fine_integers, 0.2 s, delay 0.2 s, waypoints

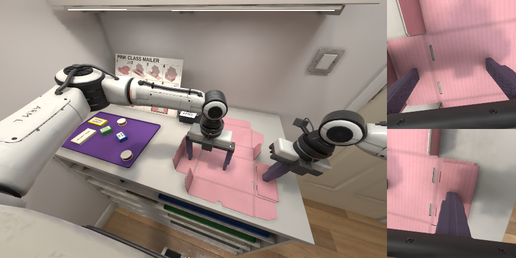R 432 -158 19, 1 20 -98, -2 -98 -20, 0. L 436 58 15, 1 0 -100, -3 -100 0, 127. Base. Head 17 43. Camera 147 24 454, 70 22 -68, 30 -95 0
43204,-15839,1911,-29399,332,-135,0,43635,5787,1483,-31411,516,-84,12733,0,0,0,3015,7506

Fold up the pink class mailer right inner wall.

38525,-15484,3575,-29320,293,-110,2,43624,5731,686,-31411,601,-49,12773,-1,3,0,3001,7497
